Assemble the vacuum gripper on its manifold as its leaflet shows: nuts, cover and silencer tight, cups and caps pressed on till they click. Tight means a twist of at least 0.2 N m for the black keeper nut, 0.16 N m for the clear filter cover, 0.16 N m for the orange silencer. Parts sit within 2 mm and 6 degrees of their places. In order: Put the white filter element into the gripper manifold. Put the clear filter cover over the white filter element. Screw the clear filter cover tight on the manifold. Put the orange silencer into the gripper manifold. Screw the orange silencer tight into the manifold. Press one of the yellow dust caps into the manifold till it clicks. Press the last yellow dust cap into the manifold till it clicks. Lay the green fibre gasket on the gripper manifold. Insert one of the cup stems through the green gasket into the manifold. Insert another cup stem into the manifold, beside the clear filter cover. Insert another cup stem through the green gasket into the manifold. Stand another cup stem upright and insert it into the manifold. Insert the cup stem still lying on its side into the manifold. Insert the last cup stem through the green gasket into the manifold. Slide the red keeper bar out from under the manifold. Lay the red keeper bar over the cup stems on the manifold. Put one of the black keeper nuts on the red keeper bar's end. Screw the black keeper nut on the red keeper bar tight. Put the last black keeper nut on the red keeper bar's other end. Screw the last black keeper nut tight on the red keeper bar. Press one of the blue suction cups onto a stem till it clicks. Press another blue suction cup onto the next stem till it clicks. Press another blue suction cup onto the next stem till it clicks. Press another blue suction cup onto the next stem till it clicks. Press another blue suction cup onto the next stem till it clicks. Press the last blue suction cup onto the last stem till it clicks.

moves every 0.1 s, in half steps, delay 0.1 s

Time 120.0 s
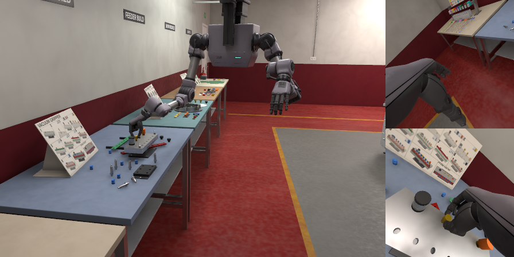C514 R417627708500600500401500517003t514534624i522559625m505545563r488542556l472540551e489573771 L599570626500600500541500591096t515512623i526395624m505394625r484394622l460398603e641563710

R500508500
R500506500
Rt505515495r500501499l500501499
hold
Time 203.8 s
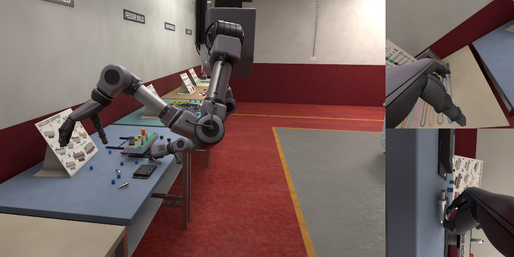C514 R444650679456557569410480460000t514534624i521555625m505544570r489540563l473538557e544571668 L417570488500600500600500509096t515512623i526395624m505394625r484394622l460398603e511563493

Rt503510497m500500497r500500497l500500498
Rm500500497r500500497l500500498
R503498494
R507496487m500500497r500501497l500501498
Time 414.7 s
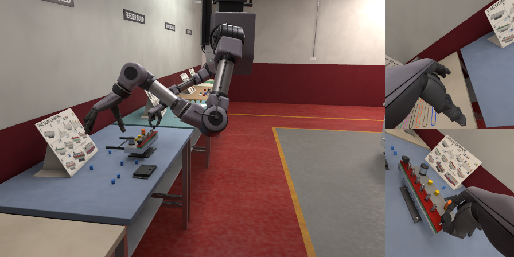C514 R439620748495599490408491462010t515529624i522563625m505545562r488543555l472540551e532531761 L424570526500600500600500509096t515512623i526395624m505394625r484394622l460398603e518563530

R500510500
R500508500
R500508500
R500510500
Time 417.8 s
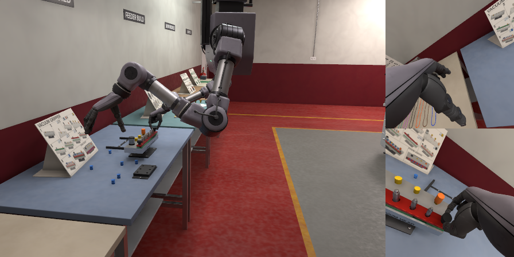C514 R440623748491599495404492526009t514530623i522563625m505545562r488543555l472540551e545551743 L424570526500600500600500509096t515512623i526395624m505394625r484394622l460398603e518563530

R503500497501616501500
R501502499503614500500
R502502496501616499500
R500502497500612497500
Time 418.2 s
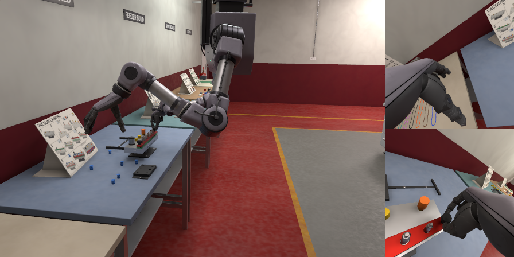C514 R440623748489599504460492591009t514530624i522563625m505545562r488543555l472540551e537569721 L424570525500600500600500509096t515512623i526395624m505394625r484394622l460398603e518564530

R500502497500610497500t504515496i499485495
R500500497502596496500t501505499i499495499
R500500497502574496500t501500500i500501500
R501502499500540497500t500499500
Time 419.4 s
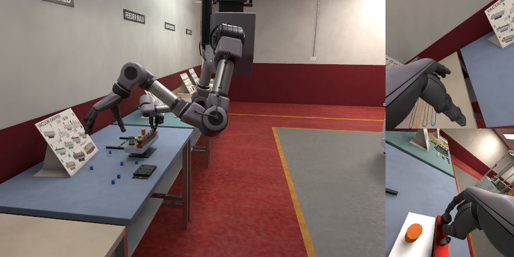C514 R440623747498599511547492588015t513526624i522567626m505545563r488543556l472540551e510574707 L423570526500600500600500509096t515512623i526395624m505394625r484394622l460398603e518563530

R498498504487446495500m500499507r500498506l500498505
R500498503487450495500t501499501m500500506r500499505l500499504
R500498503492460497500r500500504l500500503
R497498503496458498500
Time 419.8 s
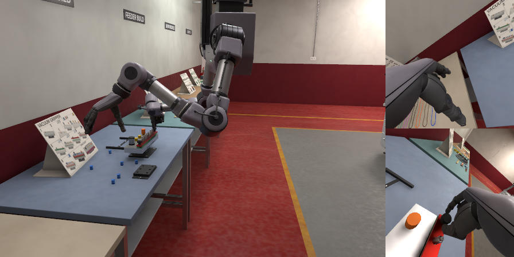C514 R441623747499600502517498599016t514525624i522568626m505543571r489540563l473537557e518573712 L424570526500600500600500509096t515512623i526395624m505394625r484394622l460398603e518563530

R500500503499444499500m500500501
R500500503500420500500r500500501l500500501
R500500503500400500500
R500500503499392501500
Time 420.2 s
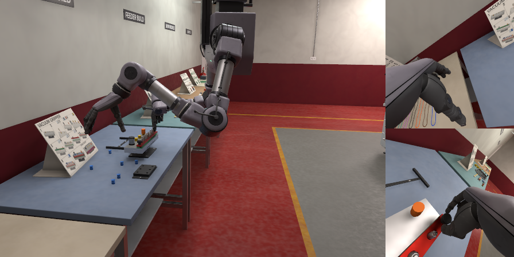C514 R440623748500600500476500597016t515524625i522568626m505543574r489540566l473538559e528571718 L423570526500600500600500509096t515512623i526395624m505394625r484394622l460398603e518563530

R497500503499388501500
R496498501499388501500
R497498500499390501500
R497498500497396500500
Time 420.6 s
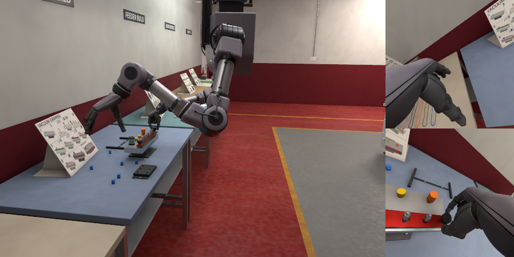C514 R440623748501600501420500560016t515524625i522568626m505543574r489540566l473538560e541558736 L424570526500600500600500509096t515512623i526395624m505394625r484394622l460398603e518563530

R497498503497406500500
R496498501496414501500
R499500501497420500500
R499500501499424501500
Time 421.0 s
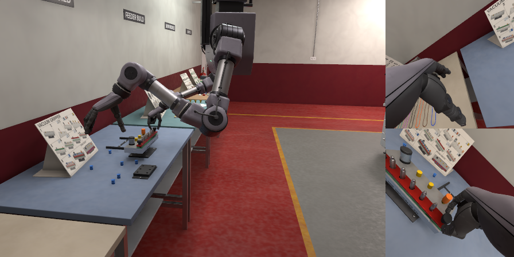C514 R439623748501600501401501485016t515524625i522568626m505543574r489540566l473538560e538543752 L424570526500600500600500509096t515512623i526395624m505394625r484394622l460398603e517563530

R497500500499420499500
R496498498499418499500
R496496496497414500500
R499496496497404500500
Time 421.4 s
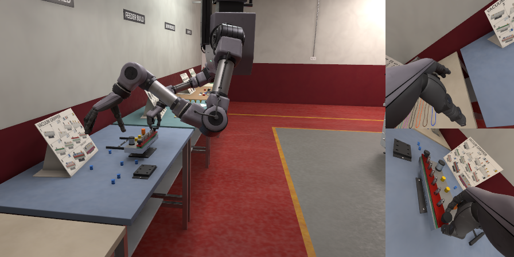C514 R439623748500600501420501440016t515524625i522568626m505543574r489540566l473538560e528539757 L424570526500600500600500509096t515512623i526395624m505394625r484394622l460398603e517563530

R499498496497394497500
R499498496497390497500
R499498493500390497500t500503500i500498500
R500498494500406497500t500506500i499495500
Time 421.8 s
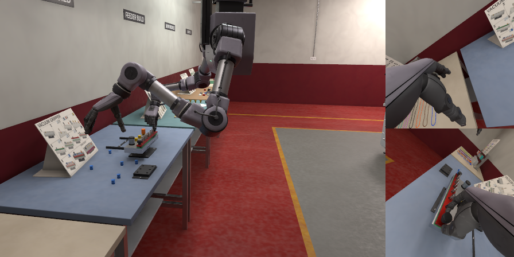C514 R439623747499600500487500401016t515524625i522568626m505543574r489540566l473538560e511548749 L424570526500600500600500509096t515512623i526395624m505394625r484394622l460398603e517564530

R502500496500434497500t500507499i499495499l500500499
R501500499502484496500t500502500i500499500l500499500
R501500501502534496500t500506498i499494498
R500500503500576497500t501514496i499487496m500500497r500500497l500500498
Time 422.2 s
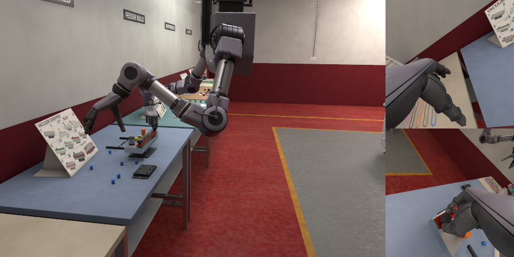C514 R439623747499600500531500405011t515528625i522565626m505543574r489540566l473538559e499553740 L423570526500600500600500509096t515512623i526395624m505394625r484394622l460398603e517563530

R501500504500600500500t502522493i498480493
R501498504500612500500t503521493i498479492m500500497r500500497
R501498504499612501500t504520493m500500497r500500497l500500498
R500500503499604501500t506519494i498480493m500500497r500500497l500500498
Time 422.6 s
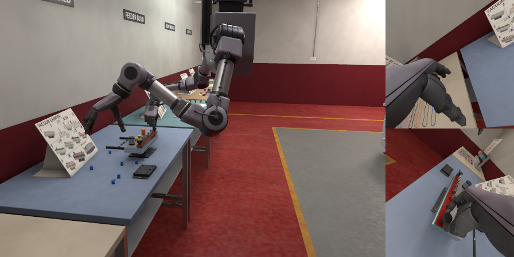C514 R439623747501600501468501405008t512531624i522564625m505543571r489540563l473538557e515546751 L424570526500600500600500509096t515512623i526395624m505394625r484394622l460398603e518563530

R501500504500594503500t506517494i498481493m500500497r500500497l500500498
R501500504500586503500t506516495i498482494m500500497r500500497l500500498
R503500503500582503500t505515495i499484494m500500497l500500498
R501498501500578503500t504514496m500500497r500501497l500501498
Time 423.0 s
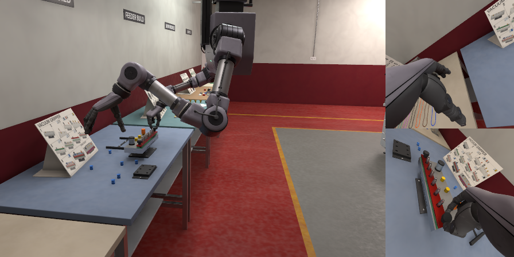C514 R439623748501600501415501447008t514531624i522564625m505543567r489540560l473538555e530538757 L424570526500600500600500509096t515512623i526395624m505394625r484394622l460398603e518563530

R501498501500580503500i499484495m500500497l500501498
R501500501501588501500m500501498l500501498
R501500501501592501500r500501499
R503500500501600501500
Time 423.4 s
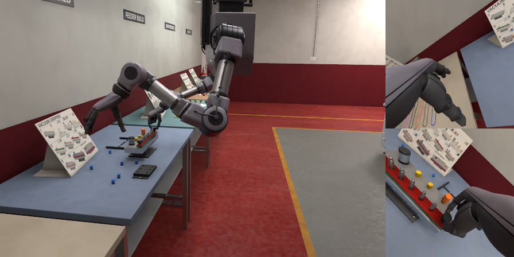C514 R440623748501600499400501502009t514530624i522564626m505544564r488541557l473538552e540546750 L424570526500600500600500509096t515512623i526395624m505394625r484394622l460398603e518563530

R503500500501608501500t504513496i499486495m500501499r500502499l500501499
R503500500501612499500t504512497i499487496
R501500499501616499500t504511497i499488496l500501499
R501500499501616499500
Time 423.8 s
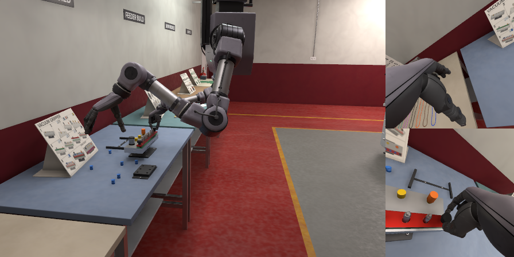C514 R440623748500600499420500561010t514530624i522564626m505545563r488543556l472539551e540562732 L424570526500600500600500509096t515512623i526395624m505394625r484394622l460398603e518563530

R501500499501616499500t503512497l500501500
R500500497503616497500
R500500497503610497500t502510497i499491497
R500498497502592496500t501504499i500497499
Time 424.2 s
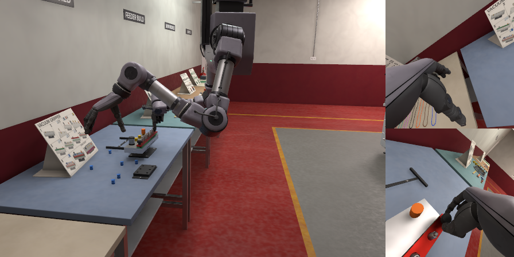C514 R440623747499600499490501599011t515529624i522563625m505545562r488543555l472540551e523572715 L424570526500600500600500509096t515512623i526395624m505394625r484394622l460398603e518564530

R500498497500572497500t501500500i500501500l500499500
R500498500500542497500t501500500i500501500
Rt501499500i500501500
R500500500i500501500
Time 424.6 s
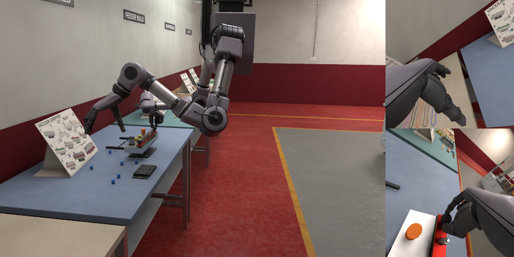C514 R440623747499600500547501588012t514527624i522564625m505545562r488543555l472540551e509572711 L423570526500600500600500509096t515512623i526395624m505394625r484394622l460398603e518563530

Rt501498500i500503500
R500500500500496500500t501498500
R501500501500476500500
R501500501500450500500m500499504r500499503l500499503
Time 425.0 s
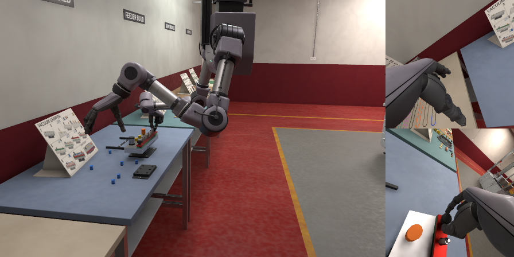C514 R440623747500600500549500587016t515525624i522567625m505545562r488543555l472540551e509572711 L424570526500600500600500509096t515512623i526395624m505394625r484394622l460398603e518563530

R501502501500422500500m500499506r500499505l500499504
R500500503500400500500r500499505l500498506
R501500504501390501500m500500506r500499505l500499505
R498500504500386503500m500500506r500499505l500499504
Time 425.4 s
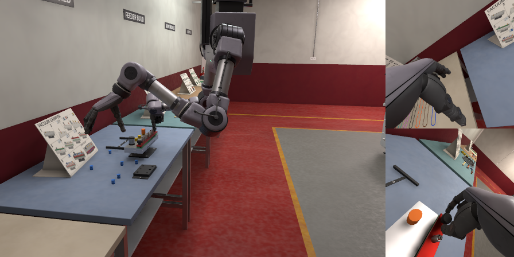C514 R440623747501600500511500599017t515524624i522567625m505544567r488542559l473539554e522572714 L424570526500600500600500509096t515512623i526395624m505394625r484394622l460398603e518563530

R497500503499386501500r500499504
R496498501499386501500r500499503
R497498500499386501500m500500501l500500501
R499498501499388501500
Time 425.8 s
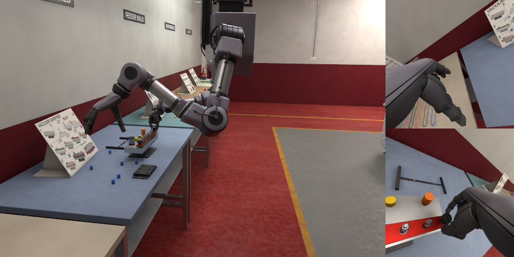C514 R440623748501600501436500577017t515524624i522568625m505544573r489541565l473537559e539563731 L424570526500600500600500509096t515512623i526395624m505394625r484394622l460398603e518563530

R497498500499394501500
R497498500496406501500
R497500500496410501500
R497498503497418500500
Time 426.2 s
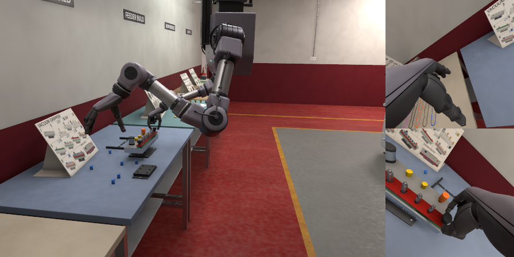C514 R439623748501600501400501502017t515524624i522568625m505544574r489540566l473537560e540547748 L424570526500600500600500509096t515512623i526395624m505394625r484394622l460398603e518563530

R497498500499422499500
R497498500499420499500
R497498497497416500500
R497496497497412500500
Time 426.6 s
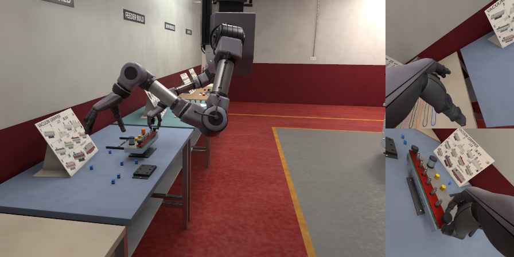C514 R439624748501600501415501448017t515524624i522568625m505544574r489540566l473537560e531539757 L424570526500600500600500509096t515512623i526395624m505394625r484394622l460398603e517563530

R497496494497402500500
R497498494499392499500
R497498494499388499500
R500498494497388497500t500502500i500499500
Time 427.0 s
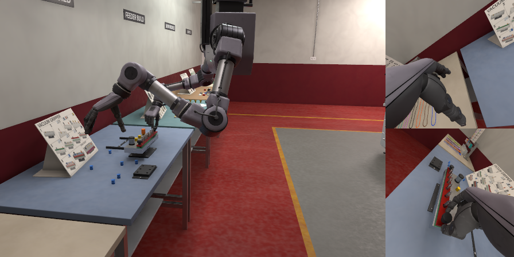C514 R439623748499600501457500410017t515524624i522568625m505544574r489540566l473537560e517545752 L424570526500600500600500509096t515512623i526395624m505394625r484394622l460398603e517564530

R502498493499404496500t500505500i500496500
R500498494500430497500i500496500
R501500499500484497500t500502500i500498500
R501500501500534497500t500506498i500495498l500500499
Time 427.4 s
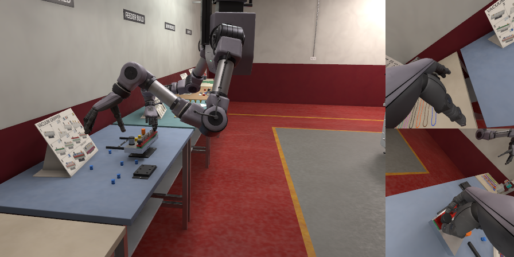C514 R439623747499600500531500405013t516527625i522565626m505544574r489540566l473537560e499553740 L423570526500600500600500509096t515512623i526395624m505394625r484394622l460398603e517564530

R500500503500576497500t501514496i499487496m500500497r500500497l500500498
R500500503501602499500t502521493i498480493l500500497
R501498504500612500500m500500497r500500497
R501498504499612501500t504520494i499480493m500500497r500500497l500500498
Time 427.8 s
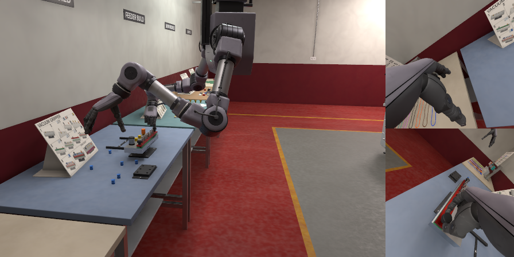C514 R439623747501600501487501401009t514530624i522564625m505544572r489540564l473537558e510549748 L424570526500600500600500509096t515512623i526395624m505394625r484394622l460398603e518563530

R501498504499604501500m500500497l500500498
R501500504500596503500m500500497r500500497l500500498
R500500503500588503500t505518495i498481493m500500497r500501497l500500498
R501500501500582503500t505516495i498482493m500500497l500501498
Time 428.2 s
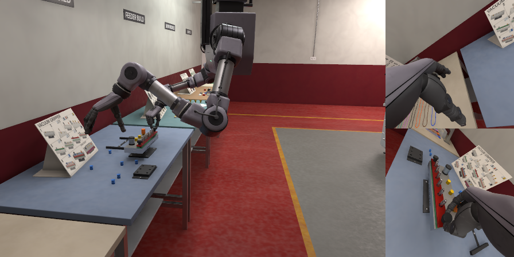C514 R439623748501600501425501434008t513531624i522564625m505544568r489540560l473537555e527539757 L424570526500600500600500509096t515512623i526395624m505394625r484394622l460398603e518563530

R501500501500580503500t505515495i499483494m500500497r500501497l500501498
R501498501501580501500i499485494m500500497r500501498l500501498
R503500500501584501500t504514496i499485495l500501498
R503500500501590501500m500501498r500501499
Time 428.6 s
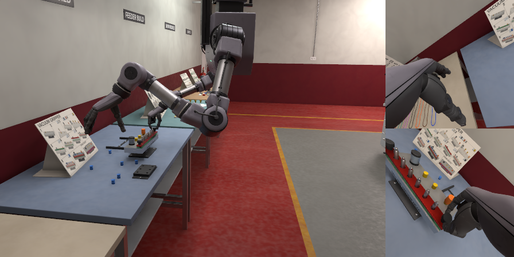C514 R439623748501600500402501480009t514530624i522564625m505544565r488541557l473538553e538543752 L424570526500600500600500509096t515512623i526395624m505394625r484394622l460398603e518563530

R503500500501600501500t504517495i498482493r500501499l500501499
R503500500501608501500l500501499
R503500500503614500500
R503500500501616499500
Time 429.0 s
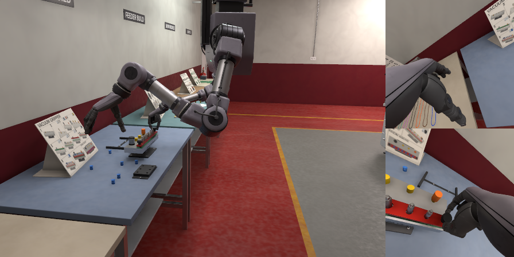C514 R440623748500600499415501552009t514530624i522564625m505545563r488543556l472540551e541558737 L424570526500600500600500509096t515512623i526395624m505394625r484394622l460398603e518563530

R501500499501616499500t504518494i498482493
R501500499501614499500
R501500499503616497500t505520494i498481493
R501498499502612496500t504515496i499486495
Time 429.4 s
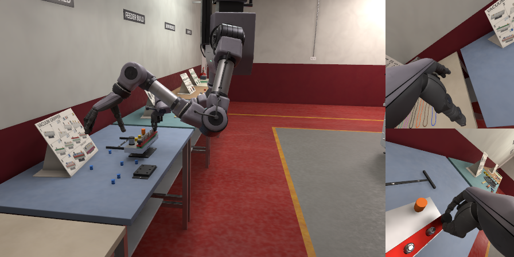C514 R440623747499600499478501598010t514529624i522563625m505545563r488543556l472540551e529571718 L424570526500600500600500509096t515512623i526395624m505394625r484394622l460398603e518564530

R500498497502596496500t501506499i499496499
R501498499500574497500t500501500i500501500
R501498499501540499500t500500499i500501500
R501500499501516499500t501500500i500501500
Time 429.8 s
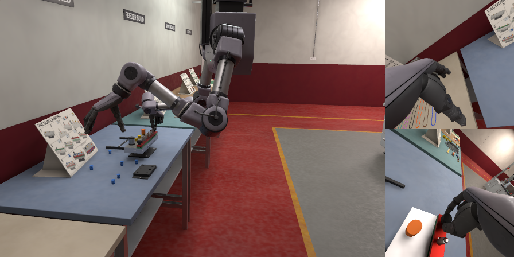C514 R440623747499600500544501590011t514528624i522564625m505545563r488543556l472540551e511572711 L423570526500600500600500509096t515512623i526395624m505394625r484394622l460398603e518564530

Rt501500500i500501500
Rt501499500i500502500
R500500500499494499500i500502500
R501500501499474499500i500501500
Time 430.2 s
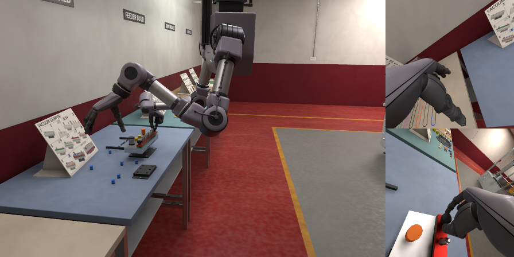C514 R440623747500600500550500587013t514527624i522565625m505545563r488543556l472540551e509572710 L424570526500600500600500509096t515512623i526395624m505394625r484394622l460398603e518563530

R500500503500450500500t500499500m500499502r500499502l500499501
R501502504500422500500m500499505r500499505l500499504
R500500503500400500500t500499500m500499505r500498505l500499504
R500500503500390500500i500501500m500500505r500499504l500499504
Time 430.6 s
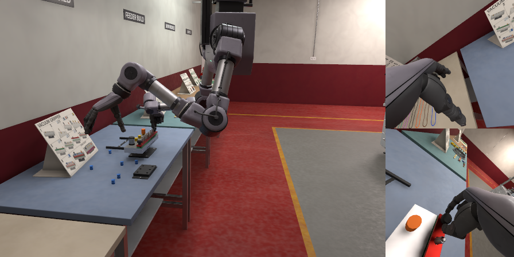C514 R440623747500600500519500598015t514526624i522567625m505544565r488542558l473539552e517573712 L423570526500600500600500509096t515512623i526395624m505394625r484394622l460398603e518563530

R500498503499386501500m500500504r500499503l500499503
R498498504499384501500m500500504r500499504l500499503
R497498503499384501500t501500500m500500504l500499503
R497500500497388503500m500500503r500500503
